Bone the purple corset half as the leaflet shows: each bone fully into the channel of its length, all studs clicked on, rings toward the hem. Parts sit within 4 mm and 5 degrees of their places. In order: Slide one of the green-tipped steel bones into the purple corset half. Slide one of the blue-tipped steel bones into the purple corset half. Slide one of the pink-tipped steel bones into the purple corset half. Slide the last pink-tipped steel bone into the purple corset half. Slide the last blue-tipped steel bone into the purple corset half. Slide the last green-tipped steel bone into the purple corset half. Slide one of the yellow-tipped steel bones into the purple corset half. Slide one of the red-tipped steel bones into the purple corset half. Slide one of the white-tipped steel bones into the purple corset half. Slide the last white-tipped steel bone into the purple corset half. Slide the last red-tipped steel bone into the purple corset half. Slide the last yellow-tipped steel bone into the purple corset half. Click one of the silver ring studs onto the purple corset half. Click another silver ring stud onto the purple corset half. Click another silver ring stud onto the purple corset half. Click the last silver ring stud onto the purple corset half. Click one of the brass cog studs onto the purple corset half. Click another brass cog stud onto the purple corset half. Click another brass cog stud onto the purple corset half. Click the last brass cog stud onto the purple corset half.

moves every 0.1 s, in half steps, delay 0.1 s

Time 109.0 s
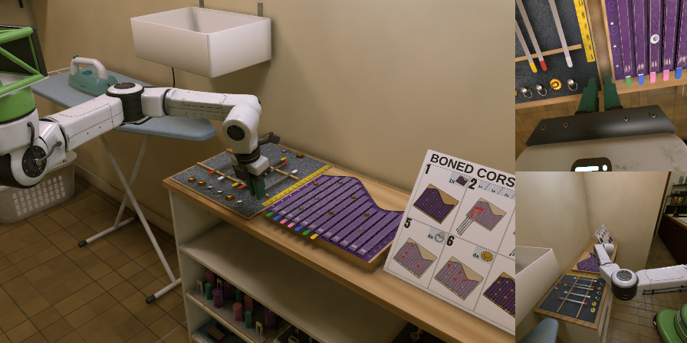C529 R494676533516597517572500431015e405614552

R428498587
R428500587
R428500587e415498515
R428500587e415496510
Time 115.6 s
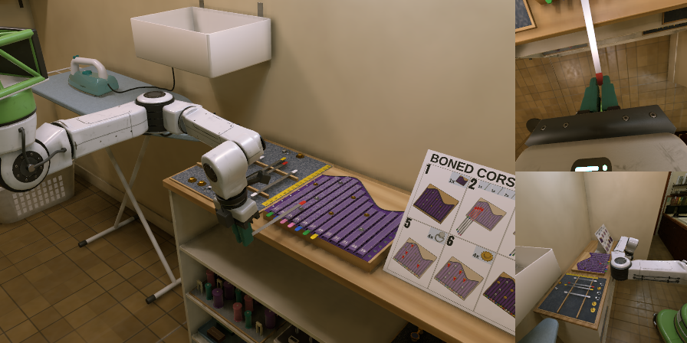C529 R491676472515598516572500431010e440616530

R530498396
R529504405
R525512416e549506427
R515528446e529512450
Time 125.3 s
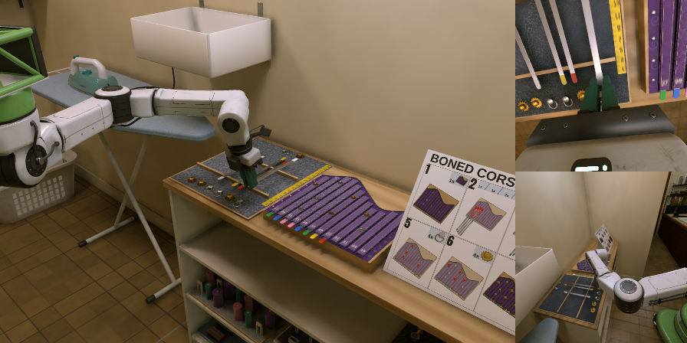C529 R493678546517597517572500431010e402617553

R503498476
R506498449
R513496420
R515496401499500502500
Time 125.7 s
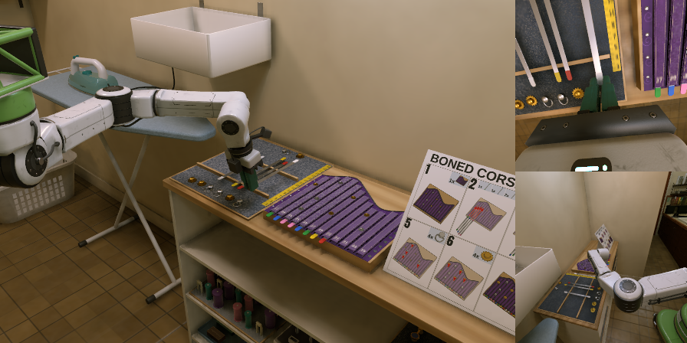C529 R494678539517597517572500431010e405617552

R516496389
R515498386e559494474
R517496388e561492470
R517496388499500502500e565496465
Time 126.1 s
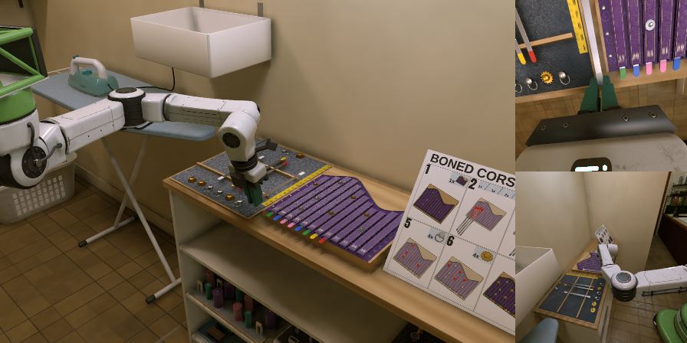C529 R496678519517597517572500431010e414616548

R515498386e569500458
R516498385
R515496386
R517494388
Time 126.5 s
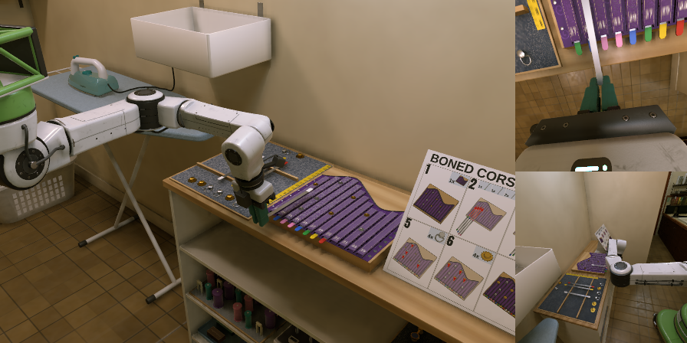C529 R500677495516597517572500431010e428616540

R517496388497500501500
R517498388e567498431
R515498386
R517496388
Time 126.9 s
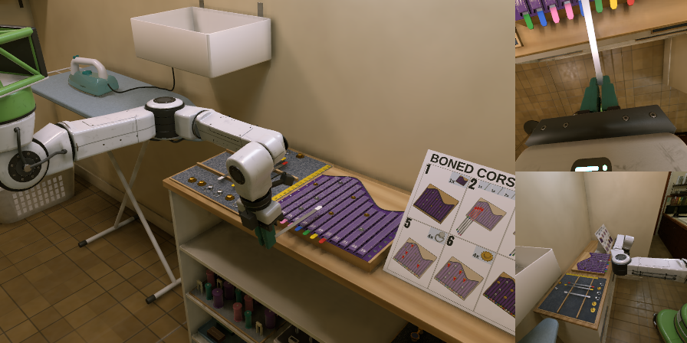C529 R504676469515598516572500431010e446616523

R516500392
R513506404
R507526436
R503542469e513520473
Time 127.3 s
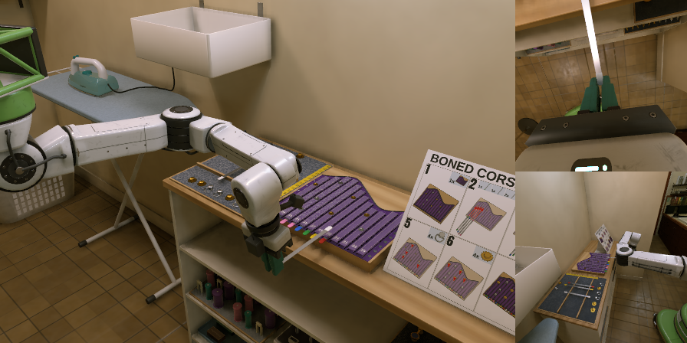C529 R507677447515598516572500431010e456619508

R501540491e503516492
R501526498
R501514503
R499504502
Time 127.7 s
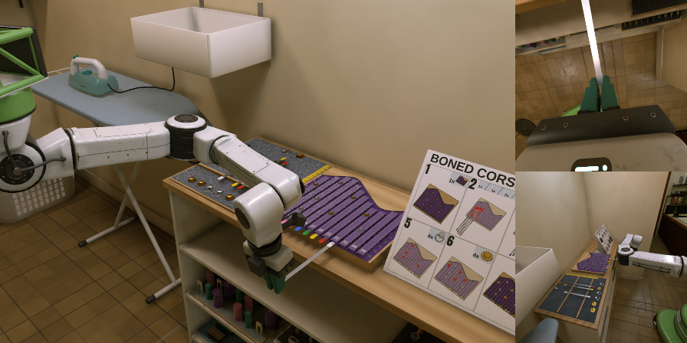C529 R507685445516598516572500431010e456621507

R500500500499500502500
hold
hold
R499500502
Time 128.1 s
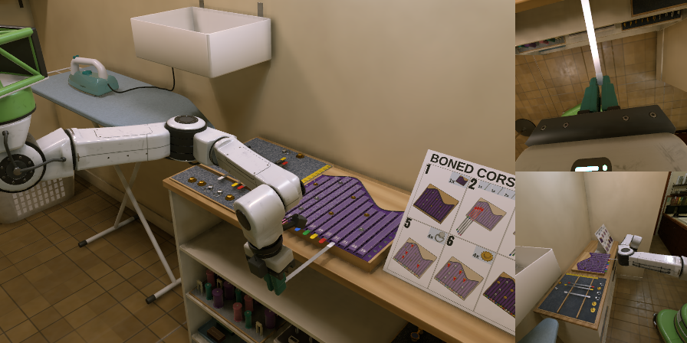C529 R507685445515598516572500431010e456621507

R501500503
R505500508
R510498511
R514498516
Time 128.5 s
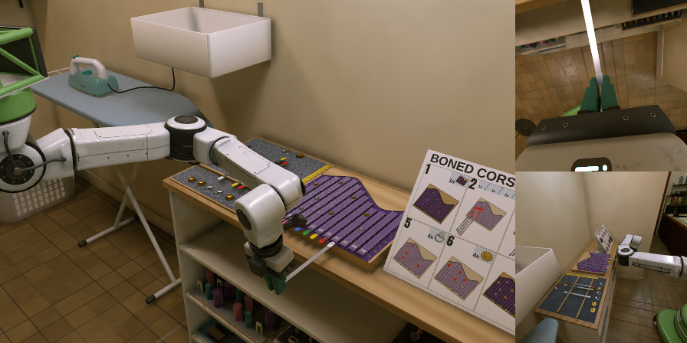C529 R508685446515598515572500431010e456622507

R515500514
R511500509
hold
hold
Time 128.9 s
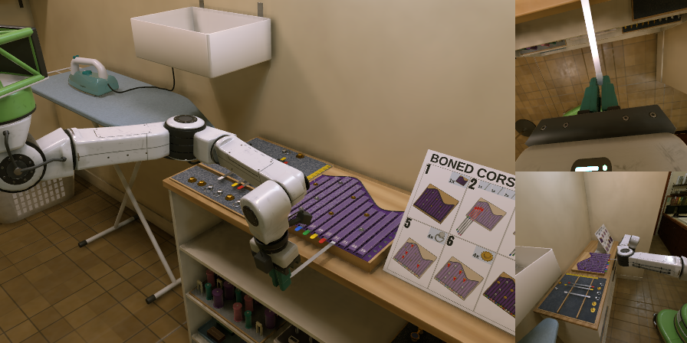C529 R510685449515598515572500431010e455622508

hold
R513498513
R528498530501500498500
R546498548
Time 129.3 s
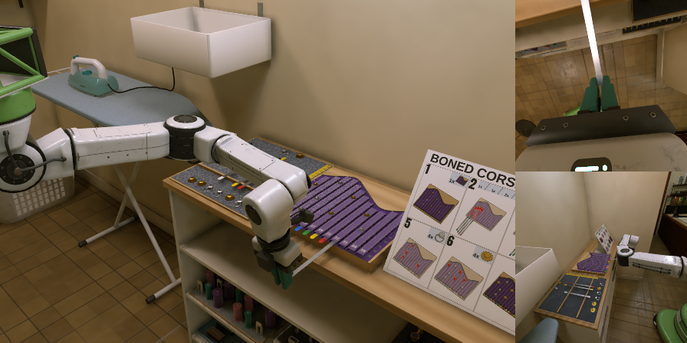C529 R513685452515598516572500431010e455621509

R559500561
R567500571e501488503
R569498574e504490498
R570496573501500498500e503492495
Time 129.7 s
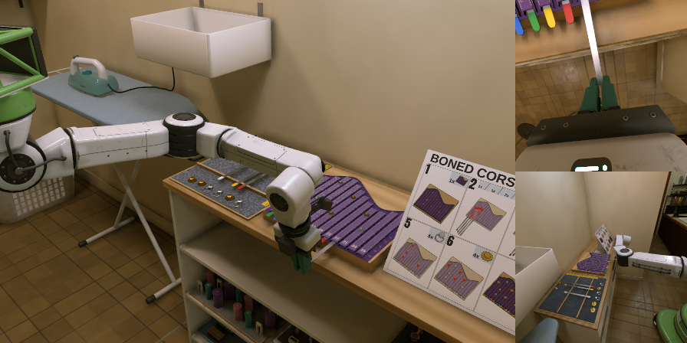C529 R525685464515598516572500431010e455621510

R565500569
R551500554
R536500537
R523500524
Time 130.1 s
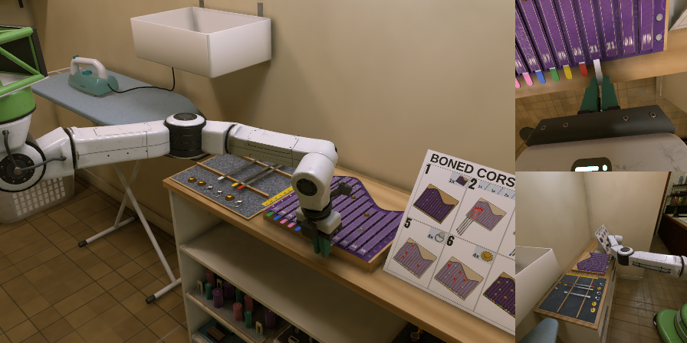C529 R537685477515598516572500431010e456620507

R514498516
R507498507
R502498501500500500510
R500500500500500500505
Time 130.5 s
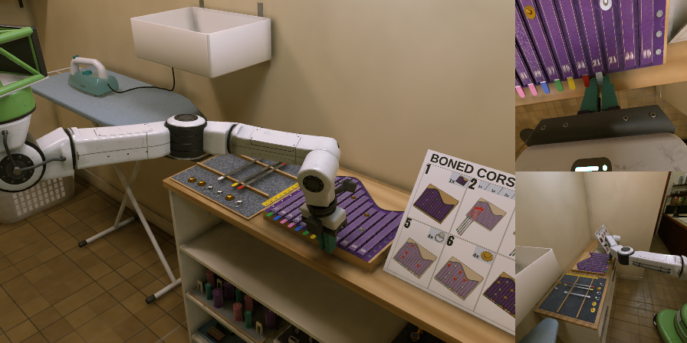C529 R539685479515598516572500431010e456620506

R500500500
hold
hold
hold
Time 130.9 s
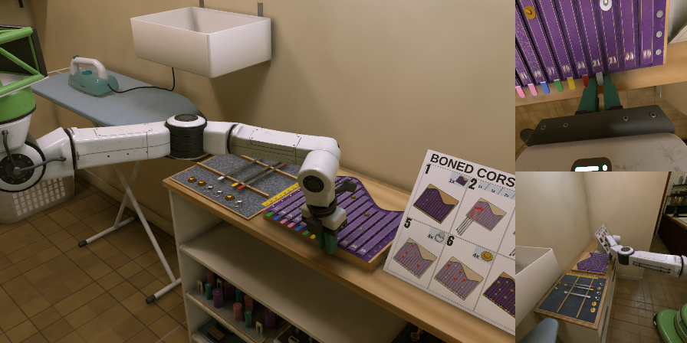C529 R539685479515598516572500431015e456620506

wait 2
R500476500
R495456504
R475454529
R452468557
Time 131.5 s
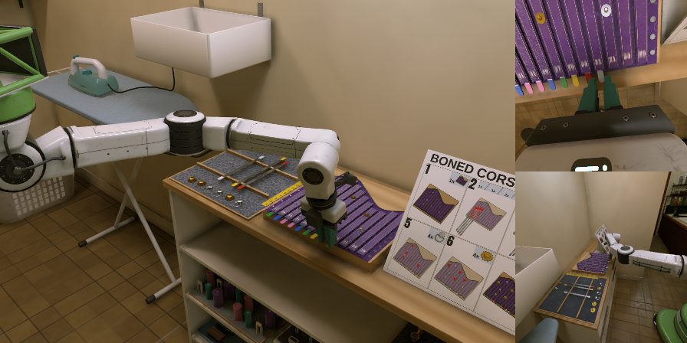C529 R539679480516598516572500431015e456618507

R437480576e447488584
R431492582e434488589
R427500586502500501500e427496586
R427500586e425504578
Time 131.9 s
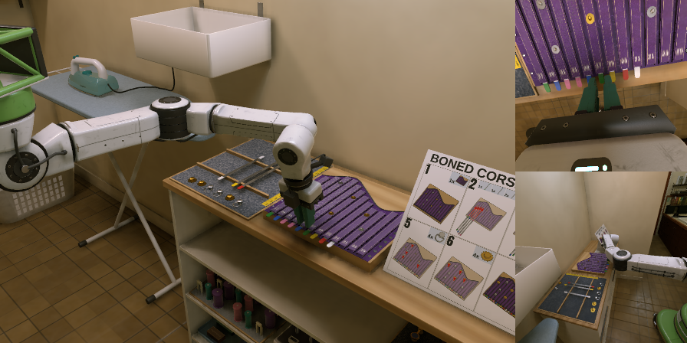C529 R524676499516597516572500431015e442615528

R428500584e422504571
R428502587e417498568
R427500586
R427498586500500500500
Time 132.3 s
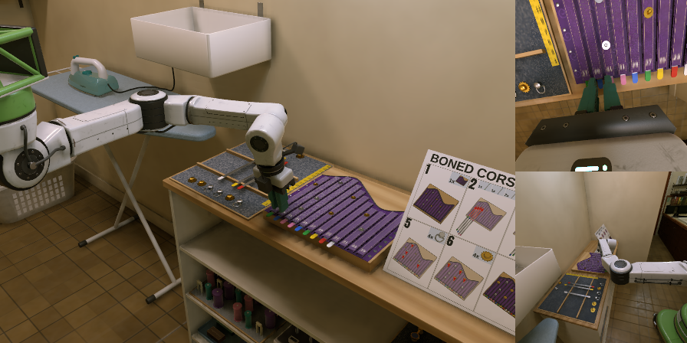C529 R510676514516597517572500431015e429616539

R428498584
R428500587
R429500585e410496538
R428500584
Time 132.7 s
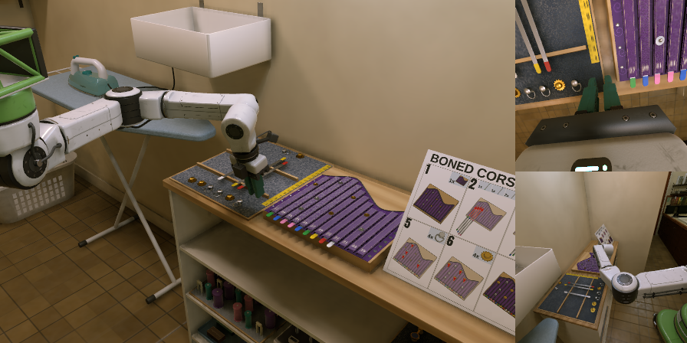C529 R495676533516597517572500431015e410616550

R427500586
R428500587
R429498585e417496516
R428500584
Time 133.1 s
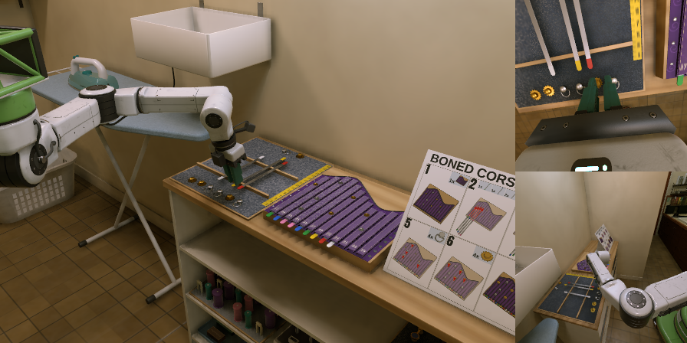C529 R480676551516597517572500431015e391617556

R429500583
R436504575
R457516553
R476526530
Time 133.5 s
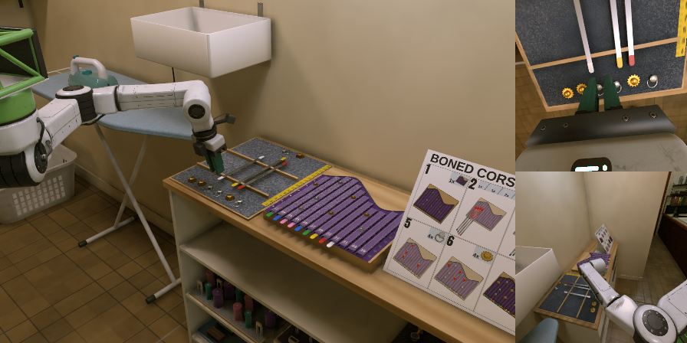C529 R465677568516597516572500431015e373618557

R491520511
R496506502503498499500
hold
hold
